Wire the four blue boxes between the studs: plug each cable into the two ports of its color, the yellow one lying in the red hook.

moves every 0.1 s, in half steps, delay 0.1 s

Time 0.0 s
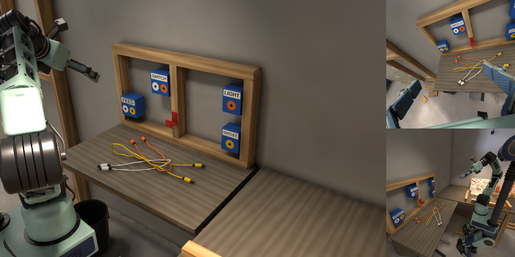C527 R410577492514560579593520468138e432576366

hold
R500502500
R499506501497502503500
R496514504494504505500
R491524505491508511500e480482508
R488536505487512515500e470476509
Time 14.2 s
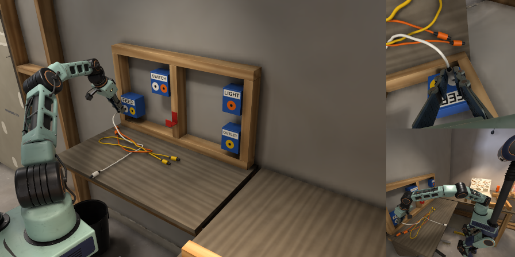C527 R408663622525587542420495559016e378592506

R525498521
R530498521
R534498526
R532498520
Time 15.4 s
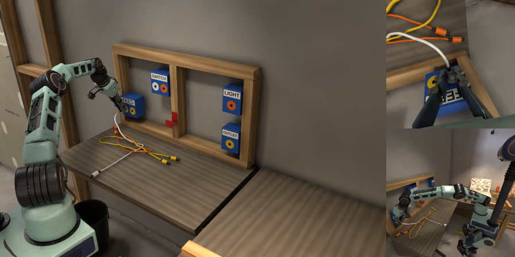C527 R409663624525587542420494559016e381594508

hold
hold
R500498500500500500500
hold
hold
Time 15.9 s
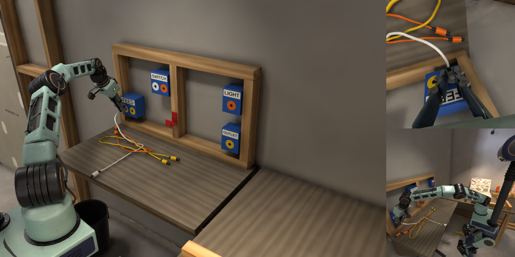C527 R409663624525587543420494559016e380594507

R499498499
R499500499500500500519
hold
hold
hold
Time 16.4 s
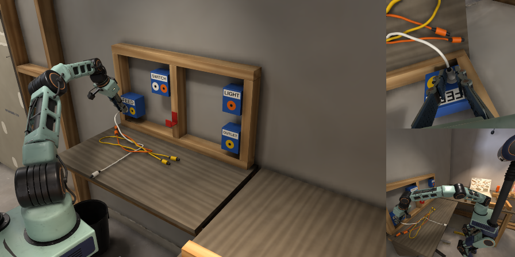C527 R409663624525587543420494559034e380594507

hold
hold
R499492493
R492478477499504499500
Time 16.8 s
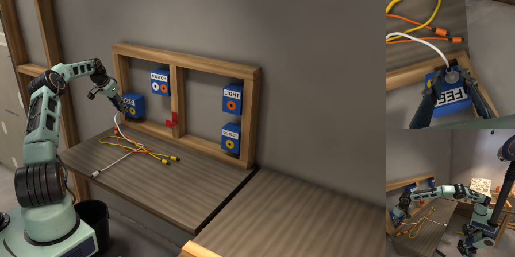C527 R409663624525587543420494559035e380594507

R495466459499510499500
R511468438499520499500
R534482428499528499500
R547498430499534499500
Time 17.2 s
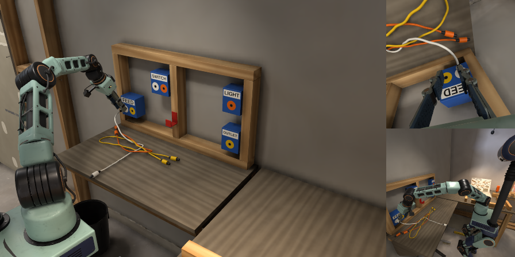C527 R411657613531587539426495567035e375586501

R554508434499538499500
R556512437499538499500
R558514439499538499500
R558516439499538499500
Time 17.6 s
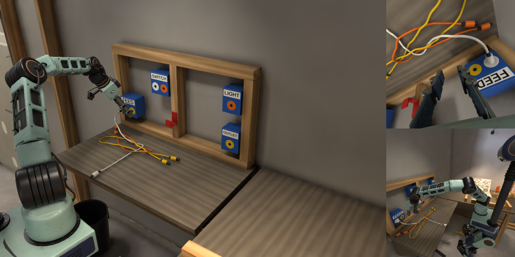C527 R423659599541587529447496585035e371581496

R559516440497538497500
R558514442497538497500e490516507
R559514440497538497500e493518510
R559516440499538499500
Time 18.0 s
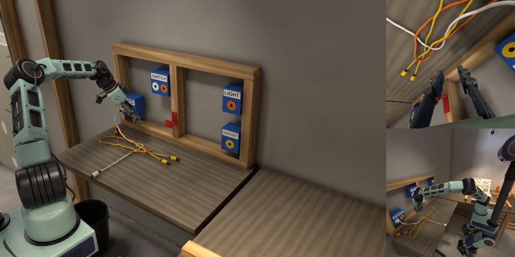C527 R436662586548586515474498596035e369582497

R561516439499538499500
R559514440499538499500
R559514440499538499500
R562518440499538499500
